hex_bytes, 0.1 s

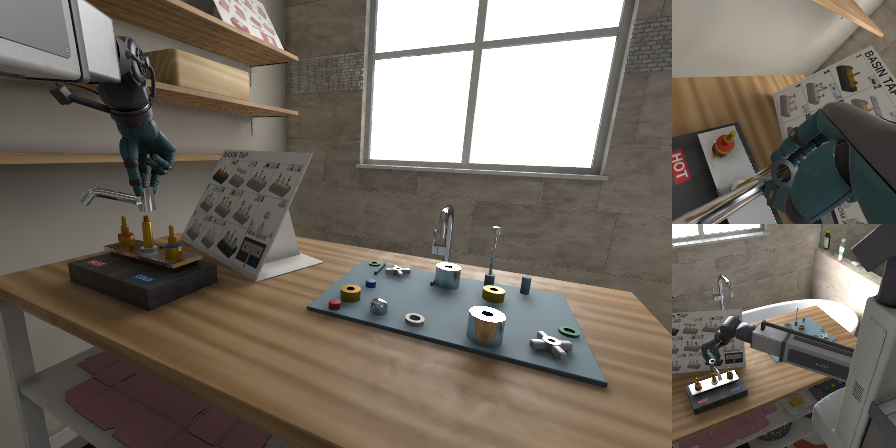R -375 82 635, -3 100 -6, -11 5 99, 19, tips 14 29 122, 24 62 123, 5 65 123, -7 29 64, -17 31 57. Base. Camera 273, 1 22 98, 100 -3 0

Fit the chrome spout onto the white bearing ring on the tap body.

80F8058197D48027C5F22800800800800800800800800800800800800800800800800800800
